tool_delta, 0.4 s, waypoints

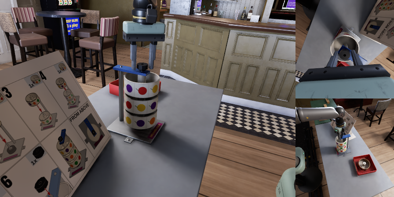R -6 183 590, 0 100 -1, -96 0 -28, 42. Camera 410, 2 45 89, 100 -5 0

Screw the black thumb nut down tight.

R500500500500500445460
